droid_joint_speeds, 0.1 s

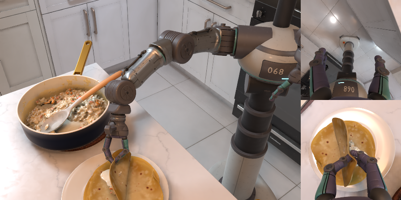R joints 118 34 -6 39 18 -45 47, 500 -429 83, 61 3 -79, -2 -100 -5, 0, tips 0 -3 94, 8 4 96, -8 5 96. L joints 128 5 80 71 128 97 -26, 326 -5 198, 0 0 -100, 0 -100 0, 83, tips 0 50 96, 8 -49 97, -8 -49 97. Torso joints 309. Camera 1002 -244 719, -76 -14 -64, -18 98 0

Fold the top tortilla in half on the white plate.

[-0.13, 0.21, 0.21, 0.01, 0.15, 0.31, -0.18, 1.00, 0.000, 0.000, 0.000, 0.000, 0.000, 0.000, 0.000, 0.000, 0.000, 0.00, 0.00, 0.00, 0.00, 0.00, 0.00, 0.00, 0.00, 0.000, 0.000, 0.000, 0.000, 0.000, 0.000, 0.000, 0.000, 0.000, 0.000]
